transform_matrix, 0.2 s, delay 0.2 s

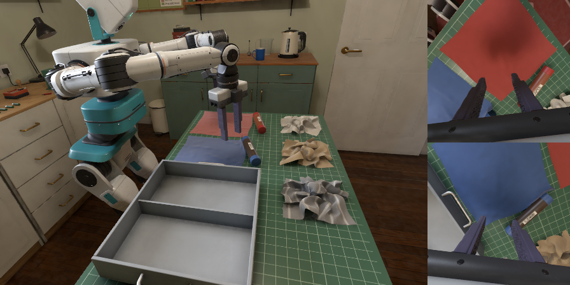R 578 -193 132, 4 3 -100, 62 79 5, 55. L 518 106 141, 8 4 -100, 66 75 8, 54. Base. Camera 656 -904 508, -17 85 -50, 98 17 -5
right matrix: -0.785 0.617 0.044 0.578 0.619 0.785 0.028 -0.193 -0.017 0.049 -0.999 0.132; gripper: 0.055
left matrix: -0.752 0.655 0.076 0.518 0.659 0.751 0.044 0.106 -0.028 0.083 -0.996 0.141; gripper: 0.054
base: 0.000 0.000 0.000

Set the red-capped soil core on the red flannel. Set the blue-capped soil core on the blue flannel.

right matrix: -0.608 0.790 0.075 0.601 0.794 0.607 0.035 -0.163 -0.018 0.081 -0.997 0.111
left matrix: -0.546 0.830 0.118 0.576 0.837 0.545 0.041 0.118 -0.030 0.121 -0.992 0.117
